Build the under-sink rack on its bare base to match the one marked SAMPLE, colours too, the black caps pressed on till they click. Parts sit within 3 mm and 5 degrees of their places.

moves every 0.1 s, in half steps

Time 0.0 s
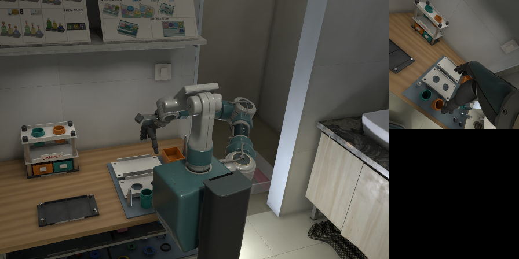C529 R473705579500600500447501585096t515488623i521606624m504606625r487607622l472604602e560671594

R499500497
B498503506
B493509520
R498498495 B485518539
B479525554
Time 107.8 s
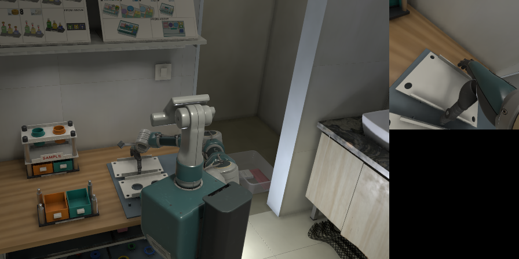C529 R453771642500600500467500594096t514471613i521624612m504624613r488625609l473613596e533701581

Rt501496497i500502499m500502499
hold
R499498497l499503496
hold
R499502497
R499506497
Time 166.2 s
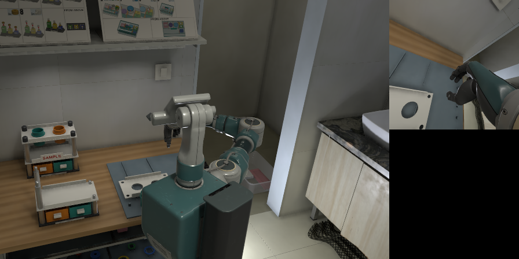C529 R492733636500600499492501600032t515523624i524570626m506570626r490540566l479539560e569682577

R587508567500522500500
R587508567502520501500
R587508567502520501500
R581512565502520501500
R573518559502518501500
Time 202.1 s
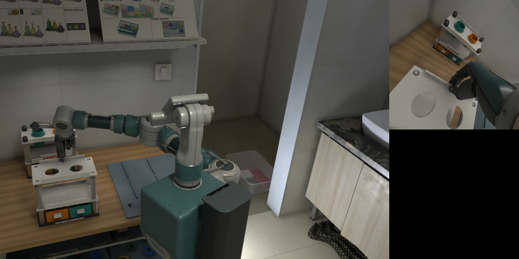C529 R388726576505599484465517592000t515539624i522552626m506552625r490543556l478542551e478677557

R500510496
R500512496502500501500
R502510496504500502500
R503508497506500502500
R502506496506500502500
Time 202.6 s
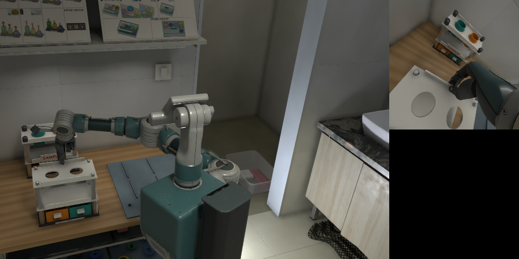C529 R388729576504599486464514592000t515539624i522552626m506552625r490543556l478542551e479679558

R500506496506500502500e504498500
R501502494506500502500
R502500496
hold
hold
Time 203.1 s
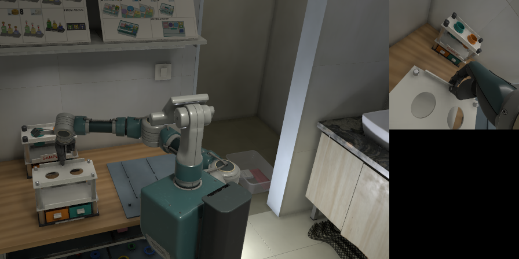C529 R388730576502599490464510593000t515539624i522552626m506553625r490543556l478542551e480678559

Rt503536480m499484491
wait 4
Rt501520492i499491496m499492496
Rt499500500i500499500m500499500
Rt500499500i500501500m500501500
Rt500499500i499502500m500502500
Rt500499500i500502500m500502500
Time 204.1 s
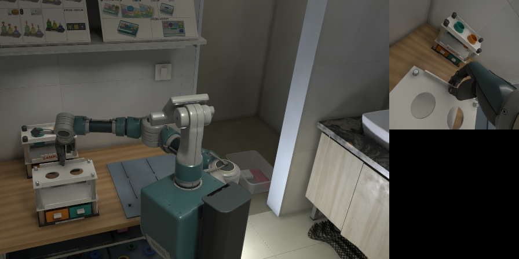C529 R388730576502599490464511593002t515536624i522554626m506554625r490543556l478542551e480678559

Rt500498500i500503500m500503500
Rt500492500i500510500m500508500r500500503l501498502
Rt500485499i500515500m500513500r500499504l501497503
Rt501481499i501514500m500514500r500498507l500499504
Rt500489500m500509500l500499503
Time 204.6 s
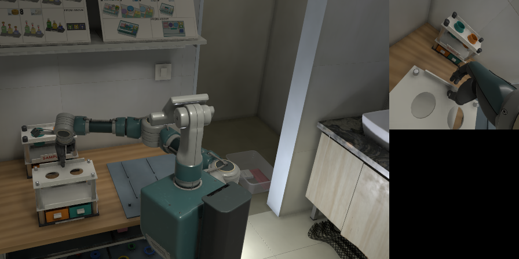C529 R388730576502599489464511593030t515523624i523568626m506567625r490541560l479539554e480678559

Rt500498501r500500504
Rt500503501r500500502l500500502
R502484496t500504500r500500502l501500502
R502460496
R510434498502500501500r500500502l500500502
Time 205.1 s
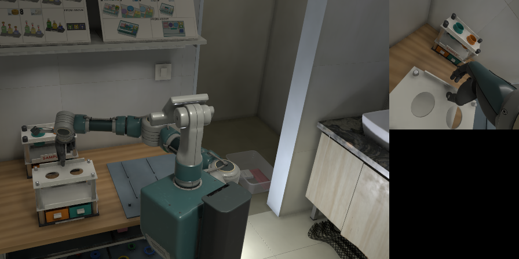C529 R388727576502599489464511593034t515522624i523571626m506571625r490541565l479539557e480676559

R526422500502502501500l500500502
R557442505502504501500
R585482510502506501500e571484554
R605518514503508499500e587500561
R609534514503508499500e593508557
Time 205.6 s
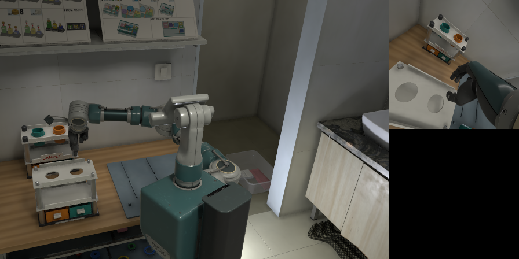C529 R403717579501600492468508594034t515522624i523571626m506571625r490541566l479539559e494671569

R608540511501508498500
R608540511501508498500
R608540511503508499500
R607540513503508499500
R607540513503510499500e595518523
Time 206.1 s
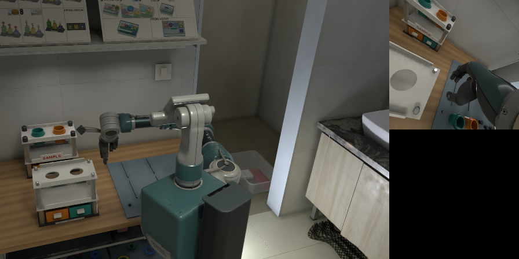C529 R431727582500600494475506597034t515522624i523571626m506571625r490541566l479539559e519675580

R607540513503510499500e595514517
R607538513503508499500
R607538513501508498500
R606538512501508498500
R606540512503508499500
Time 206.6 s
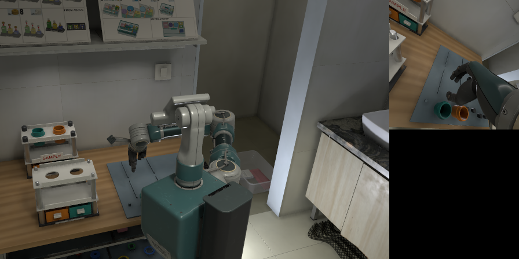C529 R459737586500600496482504598034t515522624i523571626m506571625r490541566l479539559e545680582

R606540512503508499500e604516486
R608538511503508499500e605512477
R607536513503508499500e606510471
R607538513503508499500
R603540513503508499500
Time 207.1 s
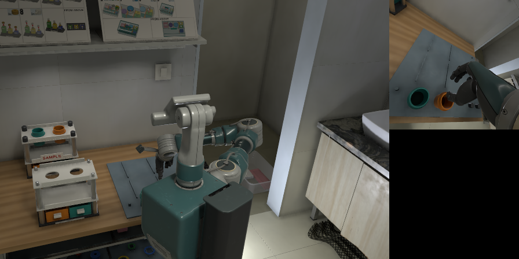C529 R487747590500600498489502599034t515522624i523571626m506571625r490541566l479539559e571684576

R601544513503508499500
R585552510502508501500
R560564506502506501500
R534566501
R515554500
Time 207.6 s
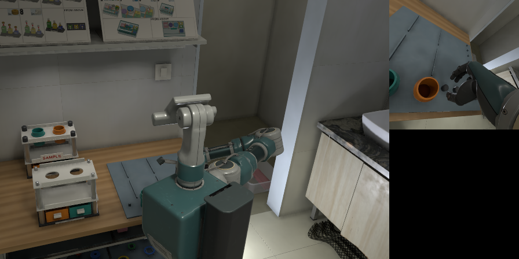C529 R506762593500600499495501600034t515522624i523571626m506571625r490541566l479539559e586687568

R505532498
R501512498
R499502497
hold
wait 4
R498498499
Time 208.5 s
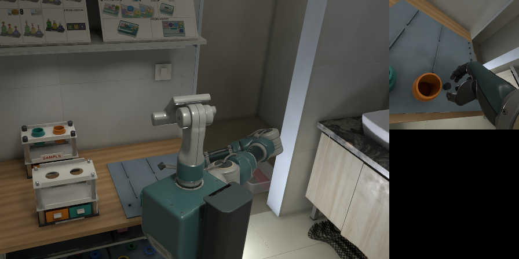C529 R507767593500600499495501600034t515522624i523571626m506571625r490541566l479539559e586688568

hold
hold
hold
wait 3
R499512497
R499524497
